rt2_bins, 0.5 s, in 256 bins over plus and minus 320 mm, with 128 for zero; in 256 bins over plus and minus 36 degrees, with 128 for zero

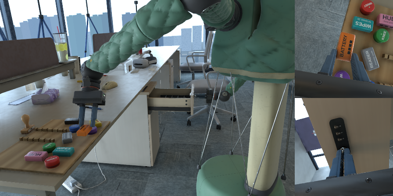R 450 -250 605, 87 49 0, 0 0 -100, 4. L 268 881 820, -28 44 -85, 84 54 0, 33. Base. Camera -412 1295 1140, 64 -71 -29, -75 -66 -5

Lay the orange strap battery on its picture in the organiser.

0 128 128 128 128 128 128 255 144 70 129 114 123 128 255 128 128 128
